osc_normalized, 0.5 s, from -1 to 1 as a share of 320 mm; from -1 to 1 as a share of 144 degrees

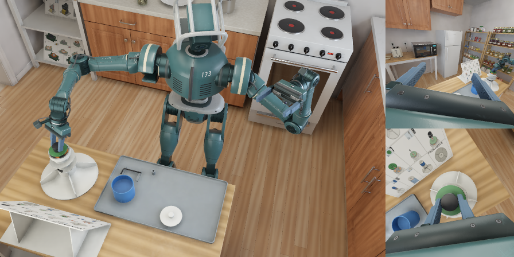R 477 -524 237, 32 -15 -93, -44 -90 0, 38. L 376 328 578, 78 -62 -7, -62 -76 -17, 110. Base. Camera 1240 172 1394, -65 -9 -76, -19 98 4

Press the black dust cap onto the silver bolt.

[-0.002, -0.001, 0.001, 0.001, 0.000, -0.002, -0.51, 0.000, 0.000, 0.000, 0.000, 0.000, 0.000, -1.00, 0.000, 0.000, 0.000]
